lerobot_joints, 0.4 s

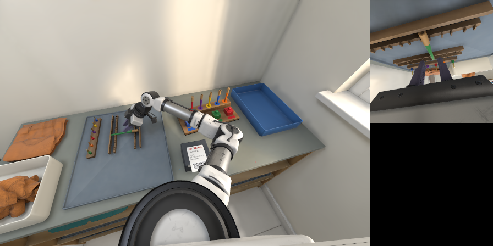R joints 40 67 -88 101 97 -62 135, 703 265 887, -10 70 -71, -99 -16 -1, 30. Torso joints 678. Base. Camera 246 -6 1464, 62 -5 -78, -7 -100 0
{"j1.pos": 39.7, "j2.pos": 66.7, "j3.pos": -87.6, "j4.pos": 101.3, "j5.pos": 97.2, "j6.pos": -62.4, "j7.pos": 134.6, "grip.pos": 27, "t1.pos": 678.4, "forward.pos": 0.0, "left.pos": 0.0, "turn_left.pos": 0.0}

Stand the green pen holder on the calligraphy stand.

{"j1.pos": 40.1, "j2.pos": 64.2, "j3.pos": -89.4, "j4.pos": 99.8, "j5.pos": 95.5, "j6.pos": -61.5, "j7.pos": 132.3, "grip.pos": 27, "t1.pos": 678.4, "forward.pos": 0.0, "left.pos": 0.0, "turn_left.pos": 0.0}
